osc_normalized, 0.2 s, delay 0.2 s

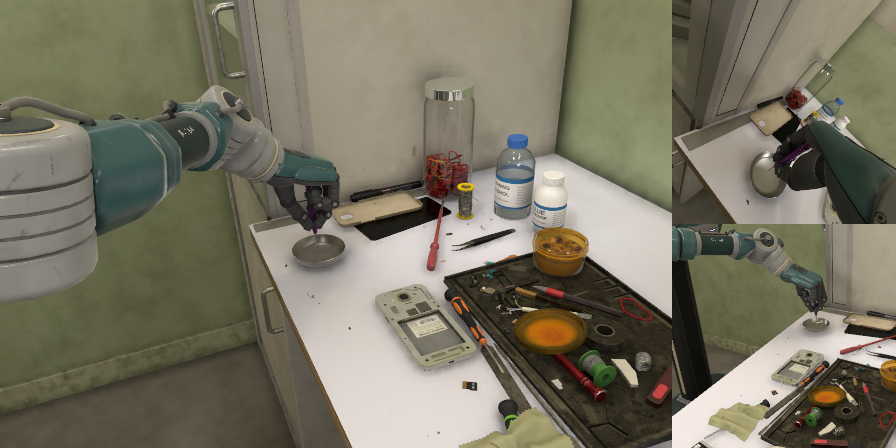R 571 -70 62, 11 8 -99, 93 33 13, 0, tips 14 42 124, 25 55 126, 6 53 125, -10 41 62, -21 40 56. Camera 398 -757 447, 26 83 -49, 94 -33 -8

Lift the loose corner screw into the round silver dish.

[0.046, -0.164, -0.002, 0.000, 0.000, 0.000, 0.99, 0.000, 0.000, 0.000, 0.000, 0.000, 0.000, 0.000, 0.000, 0.000, 0.000, 0.000, 0.000, 0.000, 0.000, 0.000]
